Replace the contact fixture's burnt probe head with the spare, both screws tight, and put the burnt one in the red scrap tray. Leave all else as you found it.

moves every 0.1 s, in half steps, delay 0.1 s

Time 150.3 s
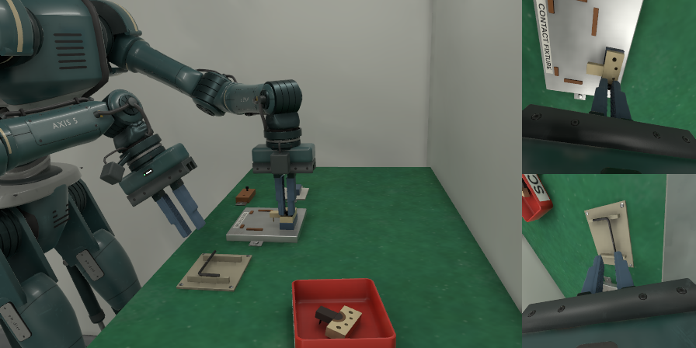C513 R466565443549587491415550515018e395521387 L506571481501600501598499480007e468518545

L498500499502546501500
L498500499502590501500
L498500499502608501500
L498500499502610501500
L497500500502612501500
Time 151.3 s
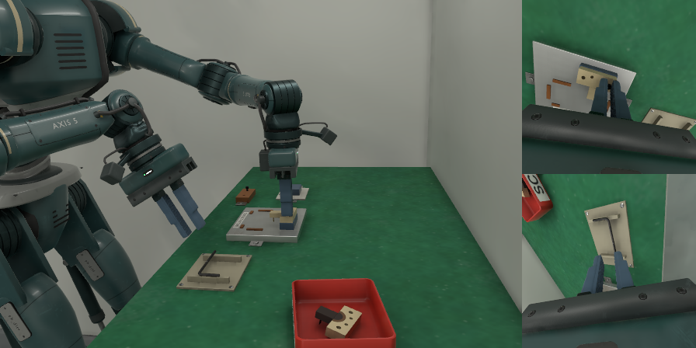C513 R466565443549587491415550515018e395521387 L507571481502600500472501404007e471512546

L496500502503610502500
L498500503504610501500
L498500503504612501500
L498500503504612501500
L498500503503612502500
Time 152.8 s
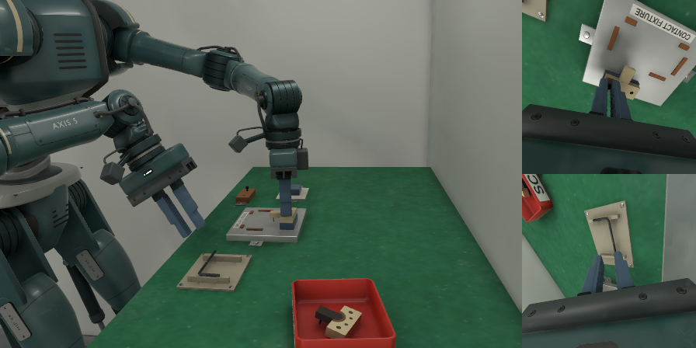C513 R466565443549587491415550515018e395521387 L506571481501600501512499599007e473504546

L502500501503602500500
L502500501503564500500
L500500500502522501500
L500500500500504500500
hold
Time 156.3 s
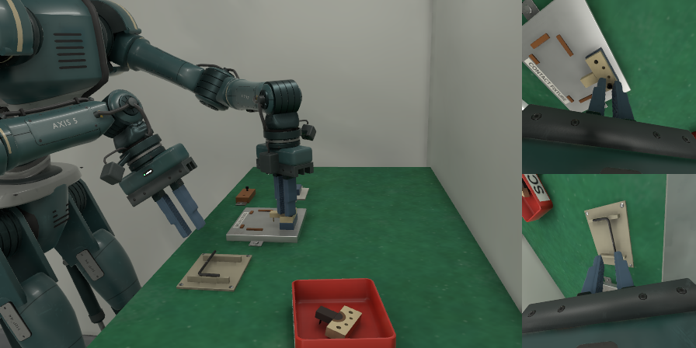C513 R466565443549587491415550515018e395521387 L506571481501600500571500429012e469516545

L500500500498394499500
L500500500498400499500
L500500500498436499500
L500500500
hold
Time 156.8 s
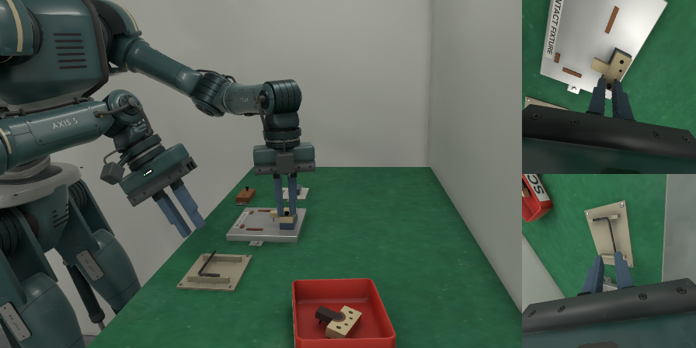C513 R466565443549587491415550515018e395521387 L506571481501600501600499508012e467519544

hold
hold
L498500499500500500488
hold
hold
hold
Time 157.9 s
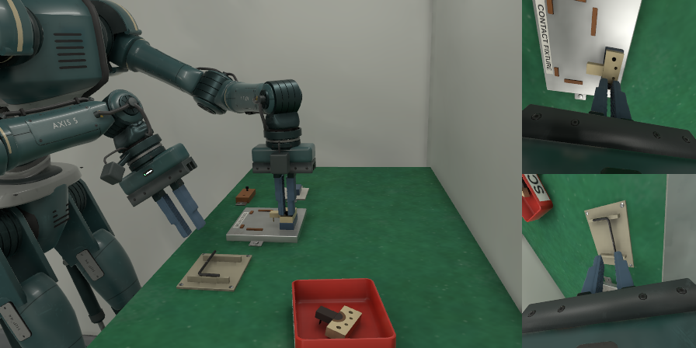C513 R466565443549587491415550515018e395521387 L506571481501600500595499468007e468517545

L498500499503610500500e504492501
L498500499503610500500
L498500499503610502500
L497500500503610502500
L497500500502610501500
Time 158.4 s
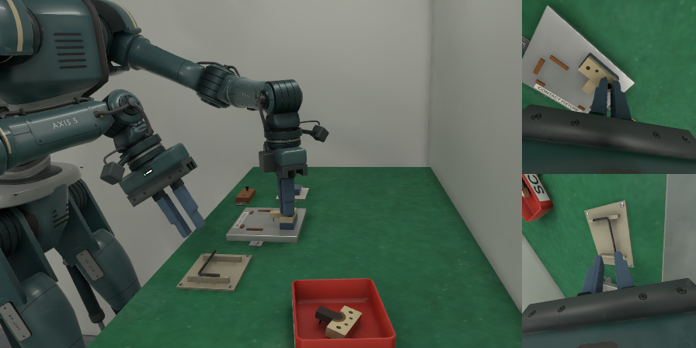C513 R466565443549587491415550515018e395521387 L507571481501600501524500403007e470514545

L497500500502610501500
L497500500503608500500
L497500500504608501500
L499500502503610502500
L499500502503608502500
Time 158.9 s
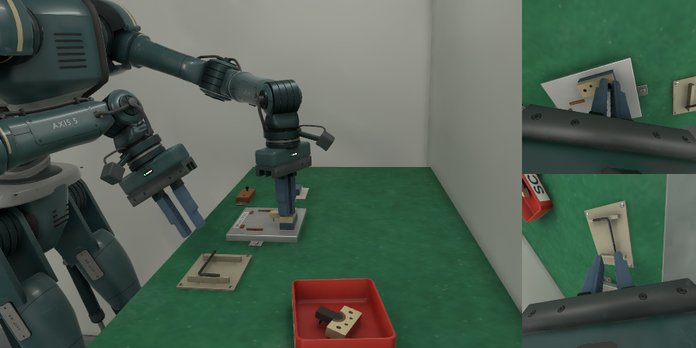C513 R466565443549587491415550515018e395521387 L507571481501600501430501429007e471510546

L499500502502608501500e503496502
L499500502503610500500
L499500502503608500500
L499500502504608501500
L499500502503608502500
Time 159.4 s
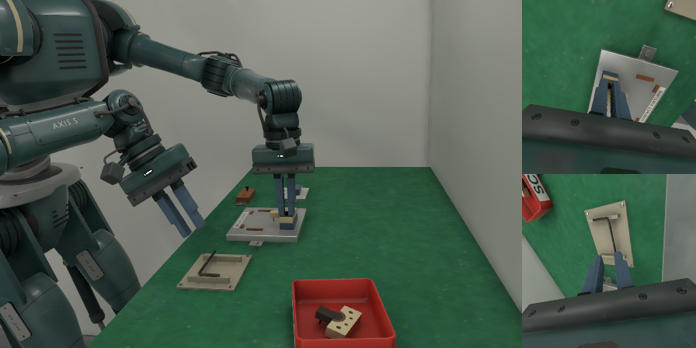C513 R466565443549587491415550515018e395521387 L506571480501600500402501522007e472508546

L499500502503608502500
L499500502502608501500
L499500502503608500500
L499500502504608501500
L499500502504608501500
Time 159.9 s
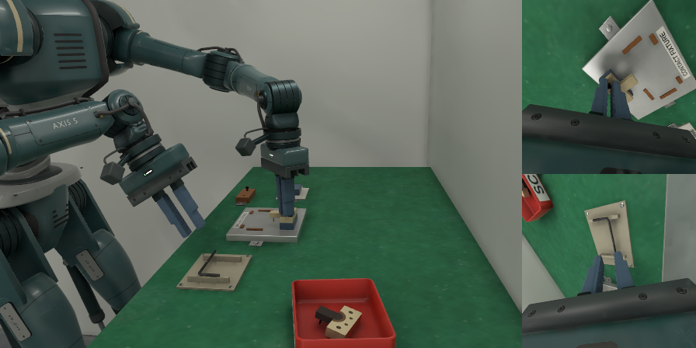C513 R466565443549587491415550515018e395521387 L506570480501600500466500594007e473505546

L499500502503610502500e500500497
L499500502503610502500
L500500500502608501500
L500500500502602501510
L500500500503562500505
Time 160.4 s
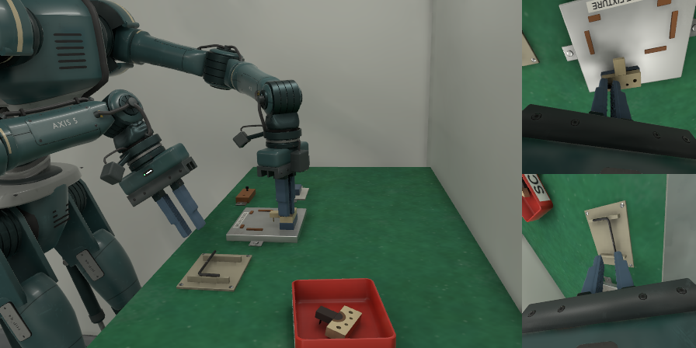C513 R466565443549587491415550515018e395521387 L506570481501600500562499579007e474504546

L500500500503522500500
L502500501500504500500
L502500501500492500500
L500500500500454500500
L498500499498414499500
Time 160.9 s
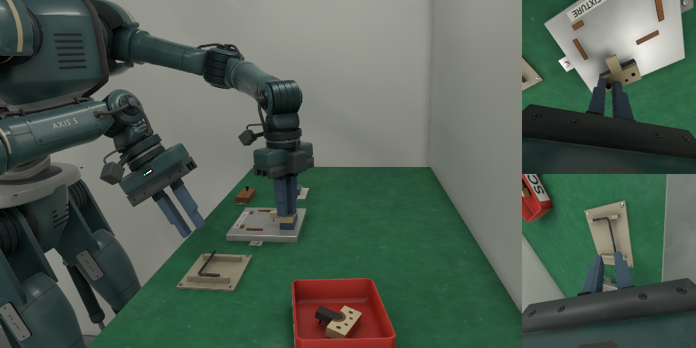C513 R466565443549587491415550515018e395521387 L506571481501600501571499570012e474503546

L500500500498394499500
L502500501497388500500
L500500500496390499500
L500500500497390498500
L500500500498388499500
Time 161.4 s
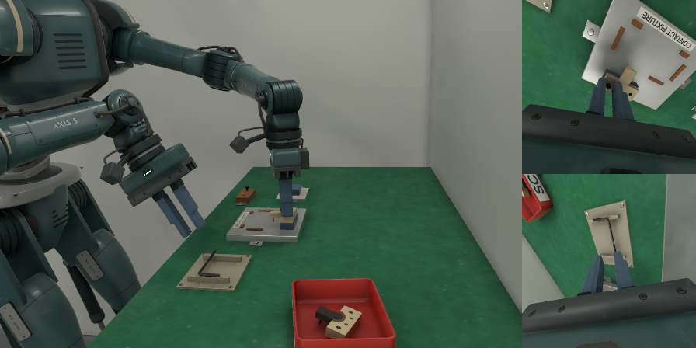C513 R466565443549587491415550515018e395521387 L506571481501600500471500596012e473505546

L500500500498390499500
L500500500498390499500
L500500500497390500500e494516501
L500500500497390500500
L500502500498390499500
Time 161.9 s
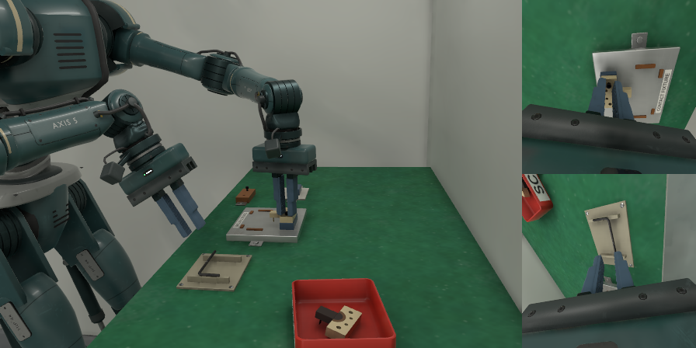C513 R466565443549587491415550515018e395521387 L506571481500600500403500524012e472508546

L500500500498390499500
L500500500498390499500
L500500500498390499500
L498500499498390499500
L500498500498390499500
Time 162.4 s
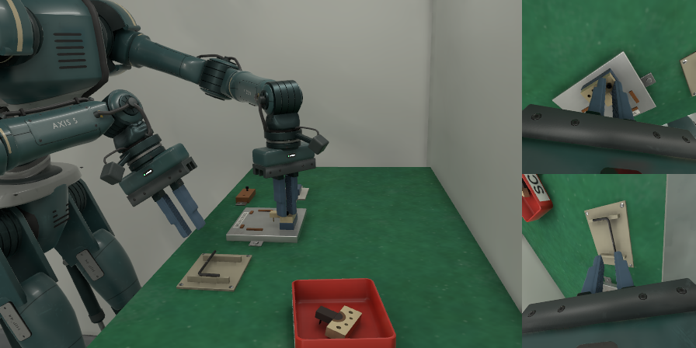C513 R466565443549587491415550515018e395521387 L506571481501600501429501429012e471510546

L500500500497390498500
L500500500497390498500
L500500500497390500500
L500500500497390500500
L500500500498390499500
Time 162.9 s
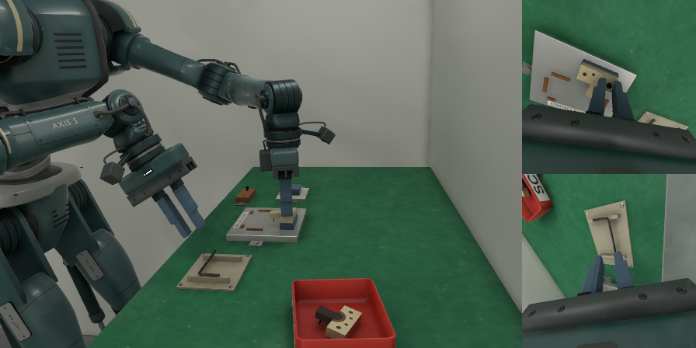C513 R466565443549587491415550515018e395521387 L506571481501600500514500401012e471512546

L498500499498390499500
L500500500497390500500e489522494
L500500500497390500500
L500500500498388499500
L500500500498390499500
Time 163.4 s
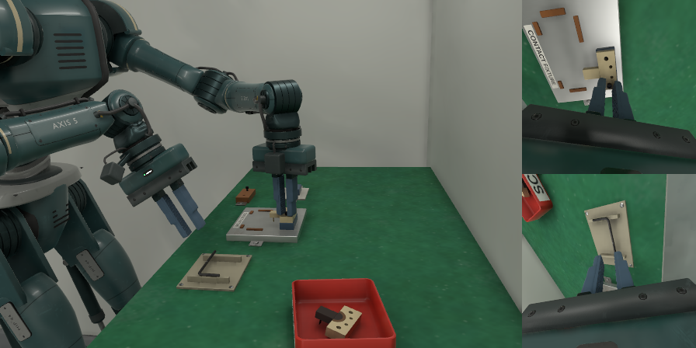C513 R466565443549587491415550515018e395521387 L506571481501600500592499461012e468517545

L500500500497398500500
L500500500500434500500
L500500500500476500500
hold
hold
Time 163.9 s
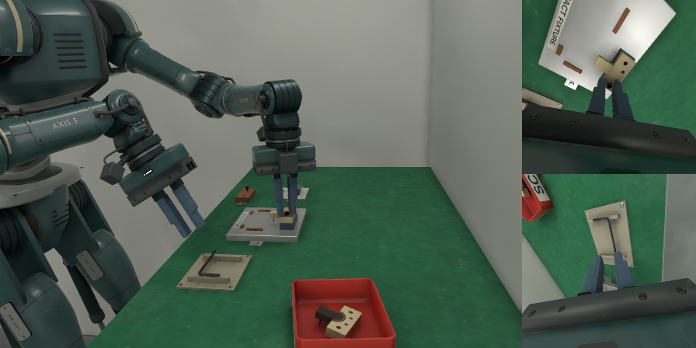C513 R466565443549587491415550515018e395521387 L506571481501600501598499520012e467519544

L500500500500500500488
hold
hold
hold
L500500500500508500500
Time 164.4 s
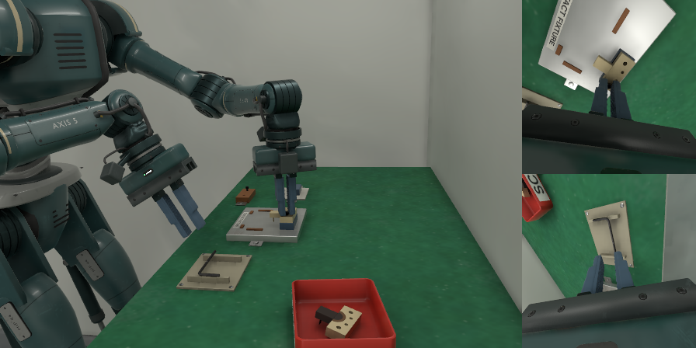C513 R466565443549587491415550515018e395521387 L506571481501600501598499520007e467519544

L500500500500546500500
L500500500503588500500
L498500499503608500500
L498500499502608501500
L498500499502610501500
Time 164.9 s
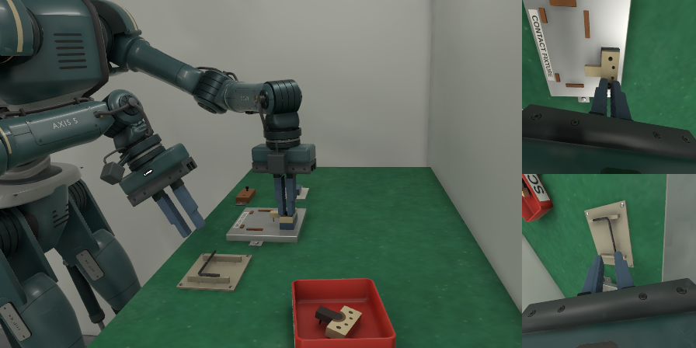C513 R466565443549587491415550515018e395521387 L506571481501600500590499457007e468517545

L497500500504610501500
L497500500504610501500
L497500500503610502500
L497500500503610502500
L497502500502610501500
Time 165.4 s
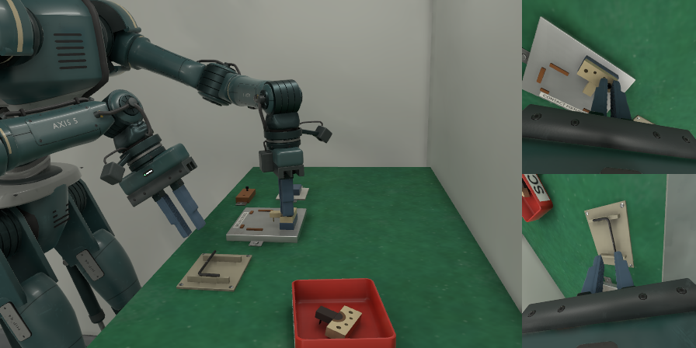C513 R466565443549587491415550515018e395521387 L507571481501600501511500401007e470513546

L497502500502612501500e504494501
L497502500504610501500
L497502500504610501500
L499502502503610502500
L499502502503610502500
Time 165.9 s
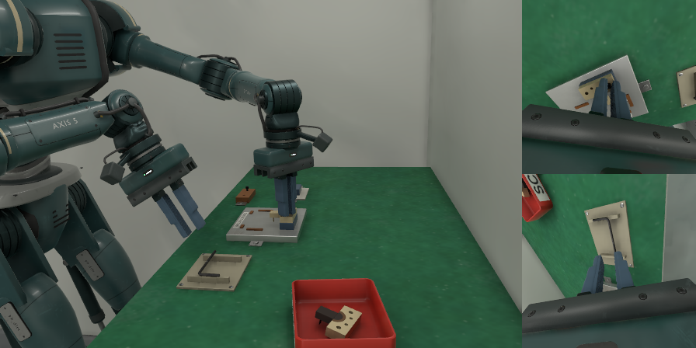C513 R466565443549587491415550515018e395521387 L507571480501600500415501448007e472509546

L499502502502610501500
L499502502502612501500
L499502502504612501500
L499502502504610501500e500498497
L499502502503610502500
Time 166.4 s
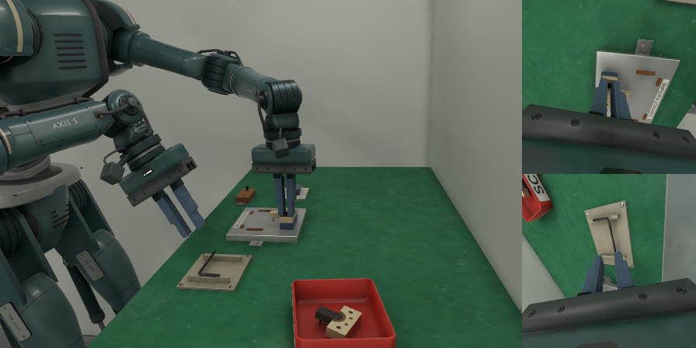C513 R466565443549587491415550515018e395521387 L506571480501600501407501537007e473507546

L499502502502610501500
L499502502502608501500
L500502503504610501500
L500502503504612501500
L500502503504610501500
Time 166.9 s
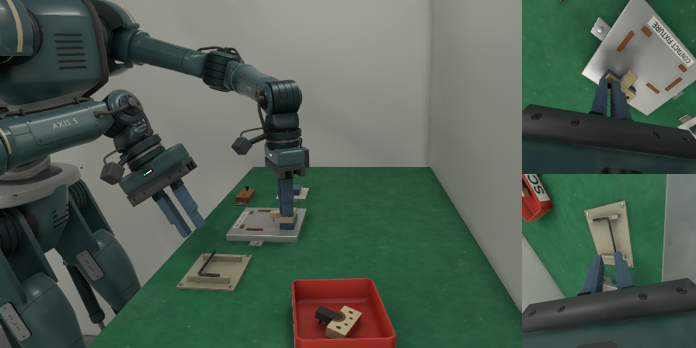C513 R466565443549587491415550515018e395521387 L506571480501600500484500599007e473505546

L500502500502610501500
L500502500502610501500
L500502500503602500510
L500502500503564500505
L500498500502518501500
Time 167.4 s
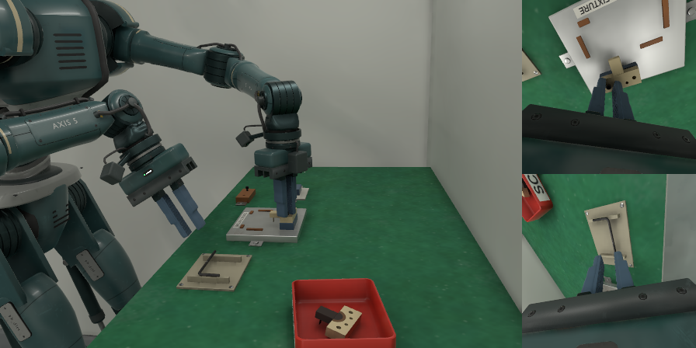C513 R466565443549587491415550515018e395521387 L506571481501600500573499568017e474503546

L500498500500458500500
L501500498498412499500
L500500500498392499500e496514502
L500500500498390499500
L500500500498390499500
